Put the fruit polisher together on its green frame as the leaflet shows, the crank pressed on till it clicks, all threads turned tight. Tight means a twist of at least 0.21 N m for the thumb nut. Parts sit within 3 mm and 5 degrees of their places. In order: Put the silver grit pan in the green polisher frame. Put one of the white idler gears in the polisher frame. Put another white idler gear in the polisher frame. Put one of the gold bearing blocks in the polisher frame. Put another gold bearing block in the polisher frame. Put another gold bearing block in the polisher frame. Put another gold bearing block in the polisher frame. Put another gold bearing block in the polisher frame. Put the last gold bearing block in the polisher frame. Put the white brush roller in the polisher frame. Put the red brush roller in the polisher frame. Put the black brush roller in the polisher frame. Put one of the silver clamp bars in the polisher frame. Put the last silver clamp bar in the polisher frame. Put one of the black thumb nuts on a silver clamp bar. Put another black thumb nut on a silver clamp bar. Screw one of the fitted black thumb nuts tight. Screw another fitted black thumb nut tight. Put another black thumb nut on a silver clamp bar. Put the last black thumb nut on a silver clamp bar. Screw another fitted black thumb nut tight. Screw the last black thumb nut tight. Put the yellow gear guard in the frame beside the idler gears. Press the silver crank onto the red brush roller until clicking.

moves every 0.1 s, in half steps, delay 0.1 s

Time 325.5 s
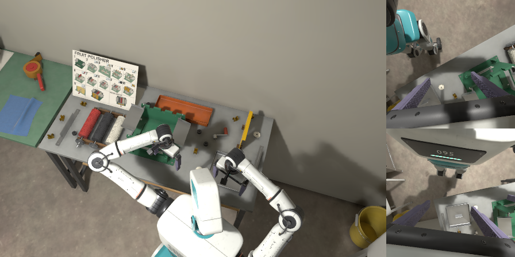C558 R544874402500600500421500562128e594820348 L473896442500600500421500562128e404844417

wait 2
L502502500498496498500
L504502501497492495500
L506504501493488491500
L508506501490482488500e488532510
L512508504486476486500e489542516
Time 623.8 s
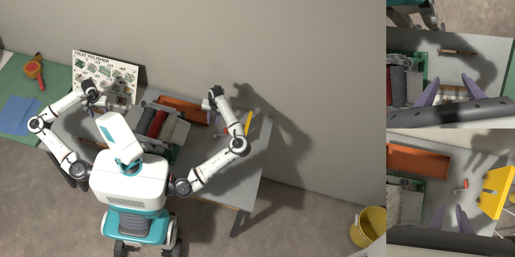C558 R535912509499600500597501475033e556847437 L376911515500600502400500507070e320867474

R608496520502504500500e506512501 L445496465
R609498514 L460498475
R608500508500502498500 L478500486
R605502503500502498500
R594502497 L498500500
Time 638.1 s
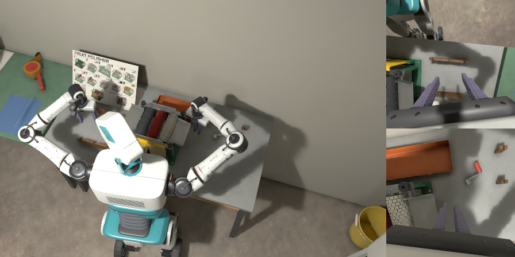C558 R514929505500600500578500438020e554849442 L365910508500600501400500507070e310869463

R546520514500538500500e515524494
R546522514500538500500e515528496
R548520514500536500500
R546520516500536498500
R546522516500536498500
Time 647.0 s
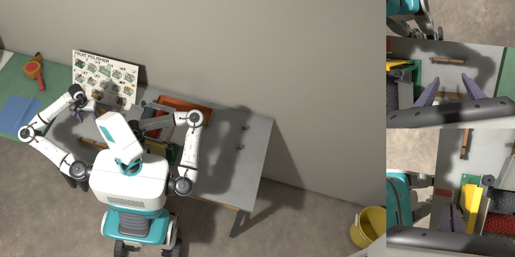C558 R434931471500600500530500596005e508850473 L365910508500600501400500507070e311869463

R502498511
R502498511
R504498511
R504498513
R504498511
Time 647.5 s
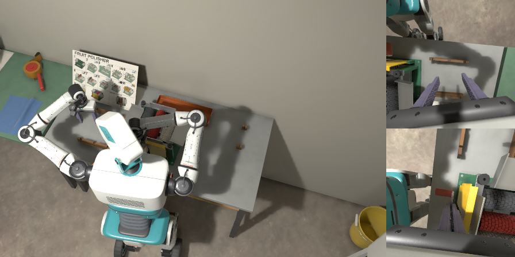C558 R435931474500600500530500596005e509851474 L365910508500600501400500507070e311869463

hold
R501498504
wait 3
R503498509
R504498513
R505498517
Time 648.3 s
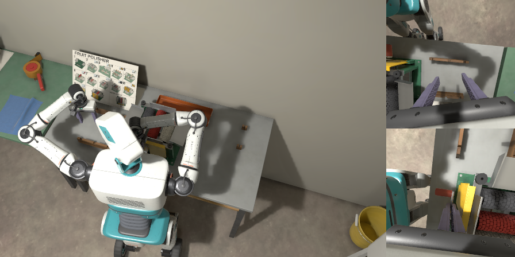C558 R435931475500600499530501595005e509851474 L365910507500600501400500507070e311869463

R507498521
R508498524
hold
hold
R504498511
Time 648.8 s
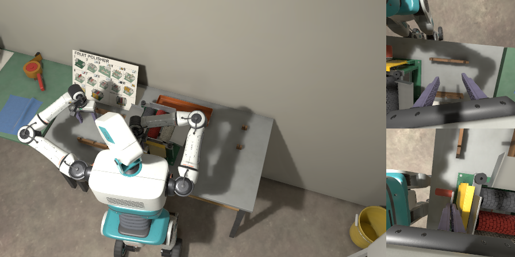C558 R435931475499600498530502595005e510852474 L365910507500600501400500507070e310869463

R502498502
R499498494e488486496
R496498487
hold
R497498491
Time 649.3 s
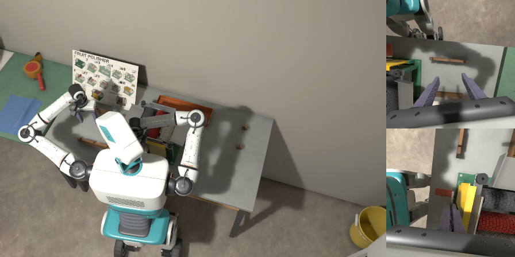C558 R435931475500600501530499595005e509850473 L365910508500600500400500507070e311869463

hold
hold
R498498498
R500498502
hold
R500498502
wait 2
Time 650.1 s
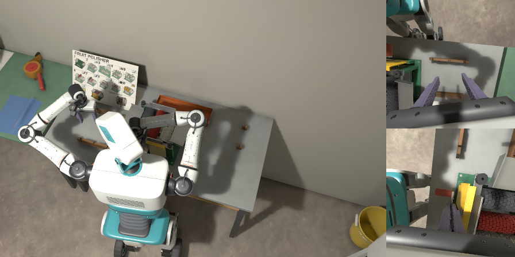C558 R435931475500600500530500595005e509850473 L365910508500600501400500507070e310869463

R500498500500500500511
hold
hold
hold
R500496500
R500468500
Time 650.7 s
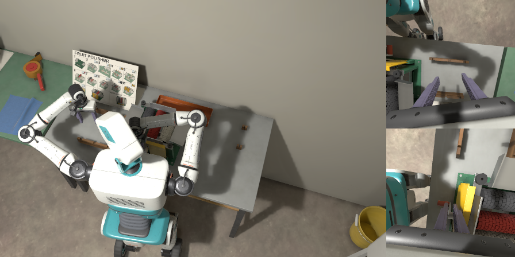C558 R435931475500600500530500595016e509850473 L365910508500600501400500507070e311869463

R500436502
R497414508
R494404513500500500540
R489402518500500500540
R489404520500500498540
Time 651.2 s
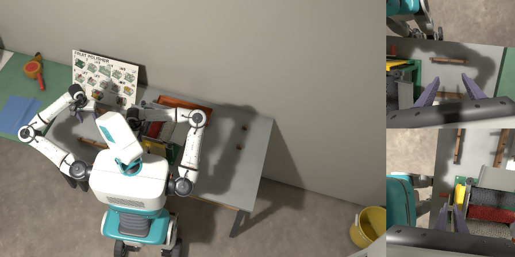C558 R434908478499600501530500595016e509841469 L365910508500600501400500507070e311869463

R489414518498500498540
R491426517500500500533
R494442513500500500500
R494458509
R497478506
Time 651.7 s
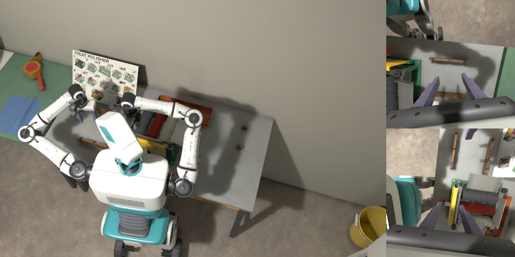C558 R432890482500600500530500595060e505836467 L365910508500600501400500507070e311869463

hold
R500500502
hold
R500500500
hold
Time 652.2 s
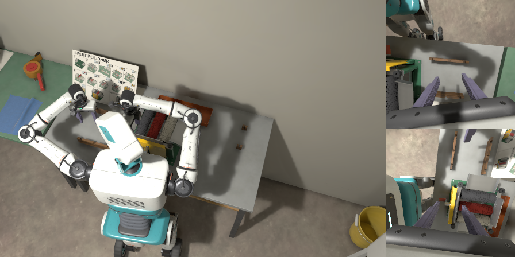C558 R431888482500600500530500595070e503835466 L365910508500600501400500507070e311869463

hold
hold
hold
hold
hold
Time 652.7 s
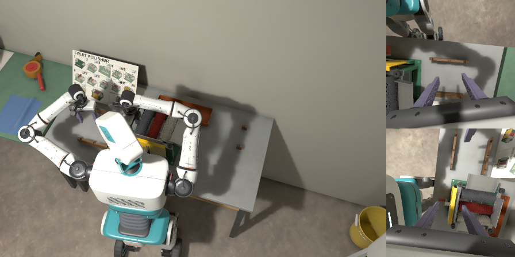C558 R431888482500600500530500595070e503835466 L365910508500600501400500507070e311869463

hold
hold
hold
hold
hold
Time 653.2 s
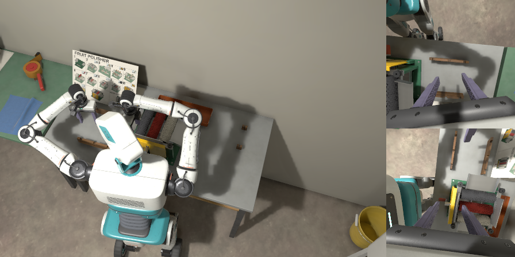C558 R431888482500600500530500595070e503835466 L365910508500600501400500507070e311869463

done
